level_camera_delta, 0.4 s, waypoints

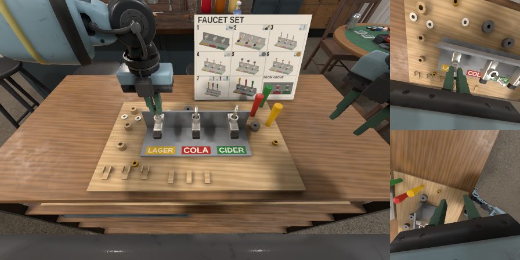R 324 243 221, 0 100 0, 50 0 -86, 40. L -106 294 310, 0 100 0, 100 0 0, 7. Base. Head 0 51. Camera 437, 0 78 63, 100 0 0

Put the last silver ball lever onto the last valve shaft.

R499500501500501500500 L500511500500500500493 B499500500
